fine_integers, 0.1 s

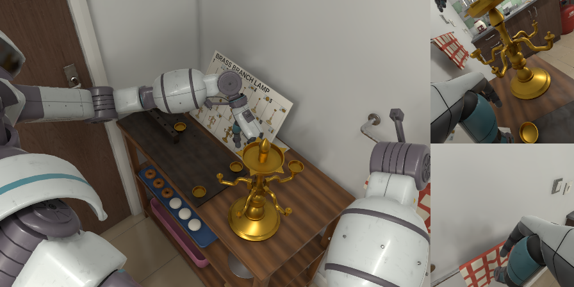R 766 -504 442, 45 38 -81, 65 -76 0, 11, tips 21 36 153, 23 81 155, 8 54 92. L 720 -22 127, -2 -4 -100, -2 100 -4, 39, tips 21 -17 153, 21 -99 155, 9 -55 93. Base. Camera 61 -608 1117, 44 51 -74, 76 -65 0
76644,-50415,44246,-26354,-9649,-8499,1095,2143,3609,15295,2307,8069,15457,843,5419,9248,71977,-2215,12686,315,-31155,614,3908,2137,-1723,15309,2133,-9889,15466,873,-5452,9253,0,0,0

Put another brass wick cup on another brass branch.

76637,-50429,44243,-26363,-9647,-8492,1080,2158,3617,15297,2310,8090,15467,884,5406,9183,69789,-809,9585,-1196,-31362,575,3952,2129,-1751,15307,2135,-9965,15467,873,-5481,9283,5,0,-1
